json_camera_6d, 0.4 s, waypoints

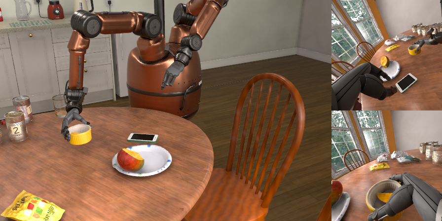R -328 79 1336, 66 66 -36, -68 31 -66, 81, tips 12 -10 103, 17 90 103, 3 88 105, -10 87 102. L -7 -99 1434, -41 83 38, 25 -30 92, 10, tips 12 -23 105, 13 -55 105, 5 -36 62, -8 -34 55. Camera 665, -2 -92 -39
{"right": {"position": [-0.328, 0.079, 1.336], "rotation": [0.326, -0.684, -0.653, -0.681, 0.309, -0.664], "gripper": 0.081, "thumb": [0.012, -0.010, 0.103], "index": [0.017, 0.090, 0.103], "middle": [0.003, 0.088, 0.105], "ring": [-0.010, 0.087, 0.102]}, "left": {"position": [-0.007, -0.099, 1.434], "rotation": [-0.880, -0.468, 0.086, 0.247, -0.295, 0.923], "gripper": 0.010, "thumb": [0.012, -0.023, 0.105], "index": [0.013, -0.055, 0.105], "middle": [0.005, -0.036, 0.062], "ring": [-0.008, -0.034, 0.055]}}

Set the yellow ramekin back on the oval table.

{"right": {"position": [-0.396, 0.105, 1.317], "rotation": [0.250, -0.655, -0.713, -0.817, 0.252, -0.518], "gripper": 0.072, "thumb": [0.010, 0.000, 0.105], "index": [0.017, 0.083, 0.105], "middle": [0.004, 0.079, 0.106], "ring": [-0.009, 0.081, 0.104]}, "left": {"position": [-0.007, -0.099, 1.434], "rotation": [-0.880, -0.468, 0.086, 0.248, -0.295, 0.923], "gripper": 0.010, "thumb": [0.013, -0.024, 0.105], "index": [0.013, -0.055, 0.105], "middle": [0.005, -0.036, 0.062], "ring": [-0.008, -0.034, 0.056]}}
